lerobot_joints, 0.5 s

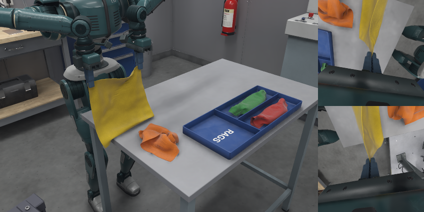R joints 120 58 -119 118 -78 80 -35, 394 -250 218, 0 1 -100, 100 0 0, 2. L joints 119 9 -115 102 -64 66 -9, 388 -15 220, 1 -1 -100, -100 0 -1, 2. Torso joints 467. Base. Camera 1282 -706 665, -65 58 -49, 67 74 -2
{"right_j1.pos": 119.6, "right_j2.pos": 58.3, "right_j3.pos": -118.6, "right_j4.pos": 118.5, "right_j5.pos": -77.7, "right_j6.pos": 80.3, "right_j7.pos": -34.7, "right_grip.pos": 2, "left_j1.pos": 119.4, "left_j2.pos": 9.2, "left_j3.pos": -114.7, "left_j4.pos": 102.1, "left_j5.pos": -64.2, "left_j6.pos": 66.4, "left_j7.pos": -8.6, "left_grip.pos": 2, "t1.pos": 466.7, "forward.pos": 0.0, "left.pos": 0.0, "turn_left.pos": 0.0}

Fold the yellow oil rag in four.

{"right_j1.pos": 117.0, "right_j2.pos": 62.5, "right_j3.pos": -120.8, "right_j4.pos": 126.5, "right_j5.pos": -83.5, "right_j6.pos": 77.5, "right_j7.pos": -30.0, "right_grip.pos": 0, "left_j1.pos": 118.3, "left_j2.pos": 8.0, "left_j3.pos": -117.0, "left_j4.pos": 109.3, "left_j5.pos": -68.7, "left_j6.pos": 60.9, "left_j7.pos": -0.7, "left_grip.pos": 0, "t1.pos": 466.7, "forward.pos": 0.0, "left.pos": 0.0, "turn_left.pos": 0.0}
